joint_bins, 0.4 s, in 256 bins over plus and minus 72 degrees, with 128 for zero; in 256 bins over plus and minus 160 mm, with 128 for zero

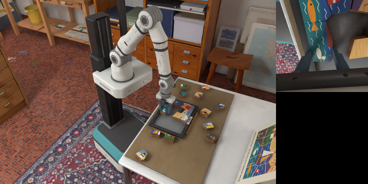R joints -6 33 135 -1 12 83, 423 36 46, 0 0 -100, 97 24 0, 48. Torso joints 479. Base. Camera 1089 -761 1078, -58 50 -65, 68 73 -4

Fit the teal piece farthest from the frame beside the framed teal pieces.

128 128 128 128 128 128 147 128 128 128 128
